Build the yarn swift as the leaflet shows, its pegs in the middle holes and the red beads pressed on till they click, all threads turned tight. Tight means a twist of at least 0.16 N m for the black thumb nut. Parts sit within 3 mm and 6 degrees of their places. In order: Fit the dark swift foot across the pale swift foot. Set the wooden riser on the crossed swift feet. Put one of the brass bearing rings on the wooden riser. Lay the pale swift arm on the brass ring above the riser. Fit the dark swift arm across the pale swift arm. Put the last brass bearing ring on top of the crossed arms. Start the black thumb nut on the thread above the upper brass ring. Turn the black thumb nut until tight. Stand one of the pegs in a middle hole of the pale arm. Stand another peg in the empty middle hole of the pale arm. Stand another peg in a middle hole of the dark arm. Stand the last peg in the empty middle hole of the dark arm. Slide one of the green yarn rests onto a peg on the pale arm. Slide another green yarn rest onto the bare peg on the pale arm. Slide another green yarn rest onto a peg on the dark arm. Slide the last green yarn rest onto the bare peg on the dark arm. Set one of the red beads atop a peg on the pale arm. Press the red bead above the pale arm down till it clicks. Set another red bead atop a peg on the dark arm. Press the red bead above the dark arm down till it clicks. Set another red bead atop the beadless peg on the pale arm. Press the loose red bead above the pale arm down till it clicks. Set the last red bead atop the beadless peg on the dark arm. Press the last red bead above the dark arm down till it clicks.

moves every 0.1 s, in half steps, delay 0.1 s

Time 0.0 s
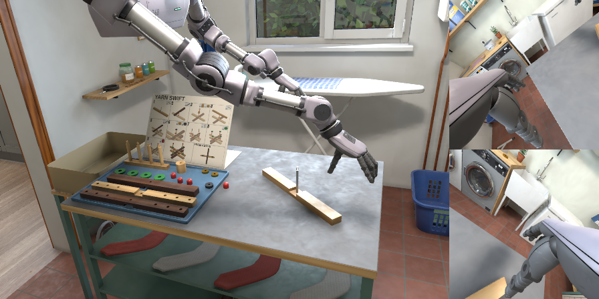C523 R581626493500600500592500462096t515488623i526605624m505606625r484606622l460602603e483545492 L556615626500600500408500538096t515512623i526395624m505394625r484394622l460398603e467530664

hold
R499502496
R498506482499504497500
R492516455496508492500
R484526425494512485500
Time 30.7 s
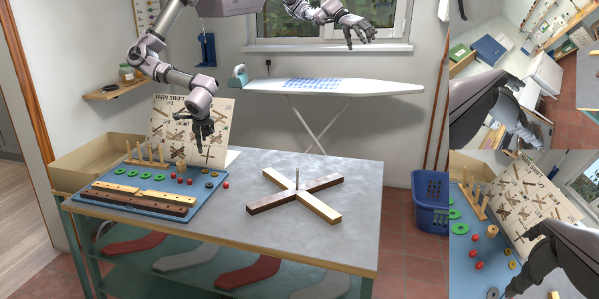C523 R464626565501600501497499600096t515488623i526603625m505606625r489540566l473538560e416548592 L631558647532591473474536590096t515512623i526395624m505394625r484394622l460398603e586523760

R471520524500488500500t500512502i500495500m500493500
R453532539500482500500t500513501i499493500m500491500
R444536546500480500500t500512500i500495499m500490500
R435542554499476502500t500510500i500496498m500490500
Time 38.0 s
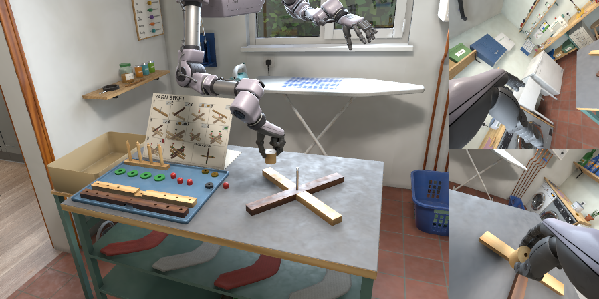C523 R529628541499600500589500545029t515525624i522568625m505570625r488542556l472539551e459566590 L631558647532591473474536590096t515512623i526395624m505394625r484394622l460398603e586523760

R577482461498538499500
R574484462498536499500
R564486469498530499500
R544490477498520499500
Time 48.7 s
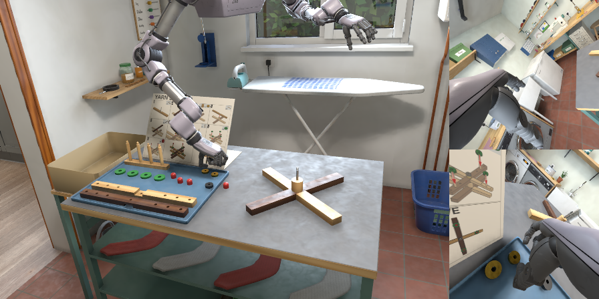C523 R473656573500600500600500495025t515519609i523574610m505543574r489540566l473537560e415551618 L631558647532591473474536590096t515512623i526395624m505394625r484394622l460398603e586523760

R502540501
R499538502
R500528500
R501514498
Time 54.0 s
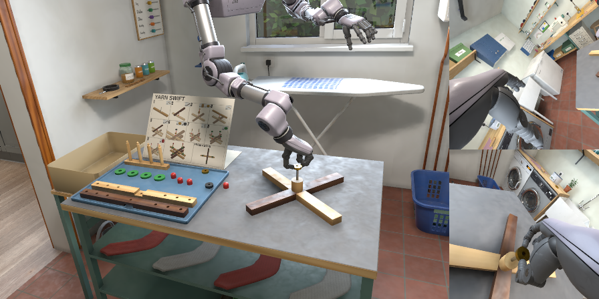C523 R549640530497600500599503514013t515526609i522563610m505545563r488543556l472539551e484564586 L631558647532591473474536590096t515512623i526395624m505394625r484394622l460398603e586523760

R500500500
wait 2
R500506500
R500510500
R500514500
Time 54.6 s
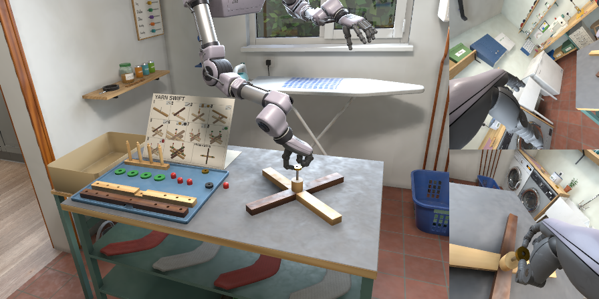C523 R549640530497600500599503514013t515526609i522563610m505545563r488543556l472539551e484564586 L631558647532591473474536590096t515512623i526395624m505394625r484394622l460398603e586523760

R500512500
R500508500
hold
hold
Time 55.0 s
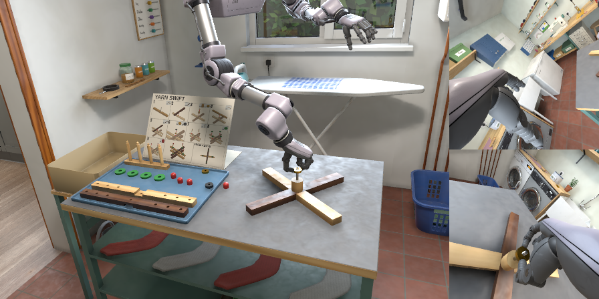C523 R549643530497600500599503514013t515526609i522563610m505545563r488543556l472539551e485564585 L631558647532591473474536590096t515512623i526395624m505394625r484394622l460398603e586523760

hold
R500520500
R500538500
R500540500
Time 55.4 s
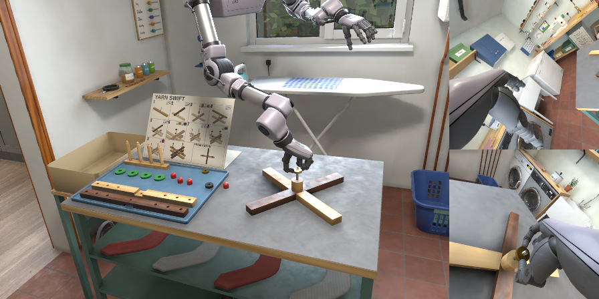C523 R549644530497600500599503513013t515526609i522563610m505545563r488543556l472539551e486564585 L631558647532591473474536590096t515512623i526395624m505394625r484394622l460398603e586523760

R501530498
R498518499
hold
hold
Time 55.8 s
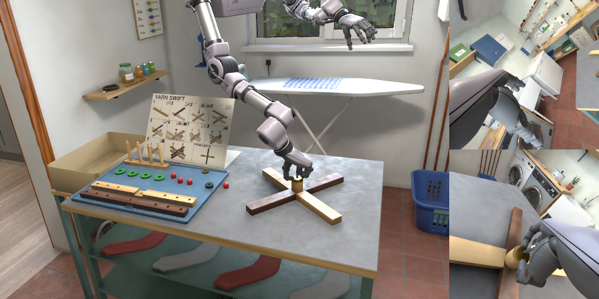C523 R549651530497600500599503514013t515526609i522563610m505545563r488543556l472539551e489562582 L631558647532591473474536590096t515512623i526395624m505394625r484394622l460398603e586523760

hold
Rt501503499i500496499l500501500
Rt500501500i500499500
Rt500499500i500501500l500499500
R500500500l500499500
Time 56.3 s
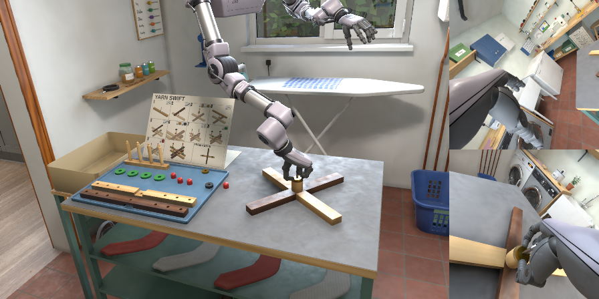C523 R549651530497600500599503514014t515526609i522564610m505545563r488543556l472540551e489562582 L631558647532591473474536590096t515512623i526395624m505394625r484394622l460398603e586523760

Rt500499500
Rt500499500i500501500
Rt500496500i500503500
Rt501493500i501509499m500499503r500499503l500499503
Rt501495500i501507500m500499507r500498506l500499504
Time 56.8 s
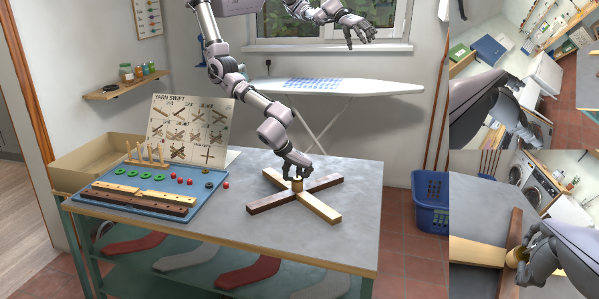C523 R549651530497600500599503514017t515523609i523566610m505545563r488543556l472539551e489562582 L631558647532591473474536590096t515512623i526395624m505394625r484394622l460398603e586523760

Rt500499500m500499507r500498506l500498505
R500496500m500500506r500499506l500499505
R500480500m500500504l500500504
R500460500m500500503r500500503l500500503
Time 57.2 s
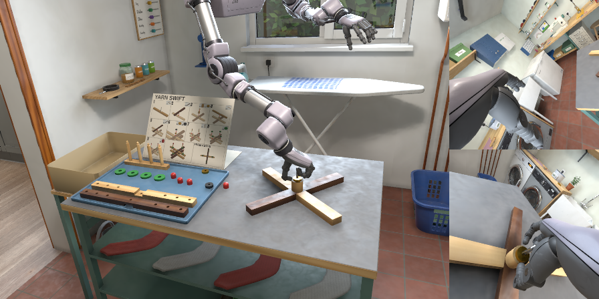C523 R549650530497600500599503514024t515519609i523573610m505543572r489540564l473537557e489562582 L631558647532591473474536590096t515512623i526395624m505394625r484394622l460398603e586523760

R500436500
R500420500
R500412500
R500414500
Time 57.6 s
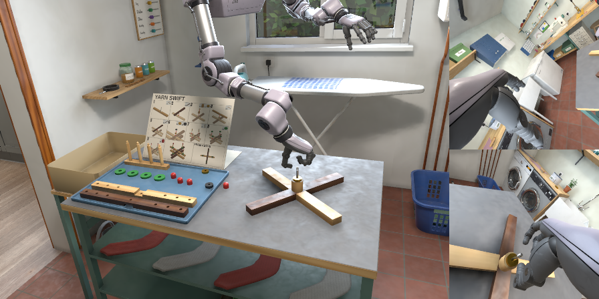C523 R549636530497600499599503513024t515519609i523573610m505543574r489540566l473537559e483565586 L631558647532591473474536590096t515512623i526395624m505394625r484394622l460398603e586523760

R500426500
R500450500
R500474500
R500490500
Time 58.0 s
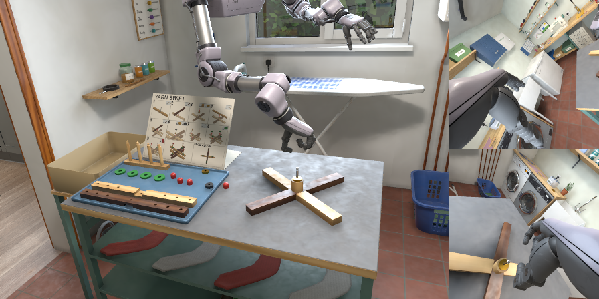C523 R549623530497600499599503513024t515519609i523573610m505543574r489540566l473537559e480566588 L631558647532591473474536590096t515512623i526395624m505394625r484394622l460398603e586523760

hold
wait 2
Rt500499503i500503505m500500504r500500501
Rt500491511i501513513m500502521r500498514l500499506
Rt500478515i502525514m500522542r500507537l500501527
